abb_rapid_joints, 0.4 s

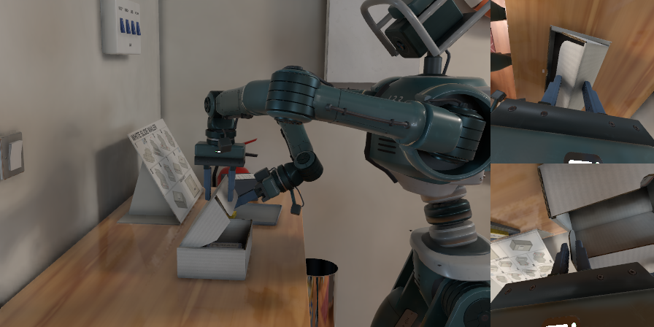R joints 98 26 -128 129 -163 89 128, 468 -112 117, 87 -5 -49, 8 100 4, 14. L joints 104 15 -104 82 -76 81 -27, 498 26 171, 2 -1 -100, 100 -3 2, 41. Torso joints 434. Base. Camera 387 1220 480, 4 -98 -19, -100 -5 1
T_ROB_R: MoveAbsJ [97.9,26.3,-127.6,128.8,-163.0,89.3,128.0], vmax, fine, tool0;
T_ROB_R: g_MoveTo 14.1;
T_ROB_L: MoveAbsJ [103.7,14.6,-104.0,81.6,-76.1,80.6,-27.3], vmax, fine, tool0;
T_ROB_L: g_MoveTo 40.6;
Set_torso [434.0];
Set_base [0.0,0.0,0.0];

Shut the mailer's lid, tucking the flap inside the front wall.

T_ROB_R: MoveAbsJ [103.5,33.6,-127.0,139.0,-157.1,89.1,125.4], vmax, fine, tool0;
T_ROB_L: MoveAbsJ [103.6,14.5,-104.1,81.5,-76.3,80.4,-27.3], vmax, fine, tool0;
T_ROB_L: g_MoveTo 39.8;
Set_torso [432.8];
Set_base [-0.1,-0.2,0.0];
